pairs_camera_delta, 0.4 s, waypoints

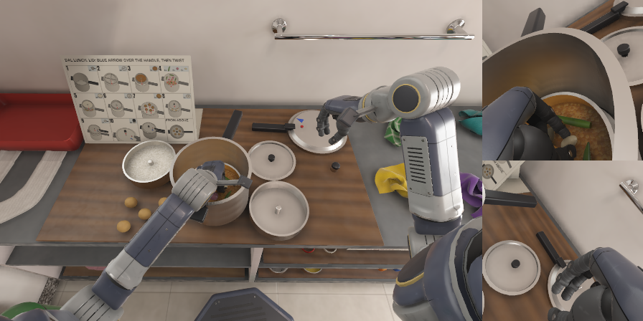R 217 -63 583, 0 58 81, -40 -75 53, 15, tips 15 31 125, 24 62 125, 6 62 126, -10 41 66, -21 39 60. L -55 76 709, 14 55 83, 3 83 -55, 1, tips 15 -35 125, 16 -57 126, 7 -45 65, -10 -41 58, -22 -41 52. Base. Head -9 54. Camera 693, 0 -58 -82

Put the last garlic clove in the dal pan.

R: position x=+0 y=+0 z=+0 rotation rx=+0.0 ry=+0.1 rz=+0.0 grip=-1 thumb thumb_x=+0 thumb_y=+0 thumb_z=+0 index index_x=+0 index_y=+0 index_z=+0 middle middle_x=+0 middle_y=-1 middle_z=+0 ring ring_x=+0 ring_y=+0 ring_z=-1 little little_x=-1 little_y=+0 little_z=+0 | L: position x=-1 y=+4 z=+7 rotation rx=+0.1 ry=-0.1 rz=-0.1 grip=+3 thumb thumb_x=+0 thumb_y=+2 thumb_z=+0 index index_x=+0 index_y=-2 index_z=+0 middle middle_x=+0 middle_y=+0 middle_z=+0 ring ring_x=+0 ring_y=+1 ring_z=+0 little little_x=+0 little_y=+0 little_z=+0 | base forward=+0 left=+0 turn_left=+0.0 | head pan=+0.2 tilt=+0.0
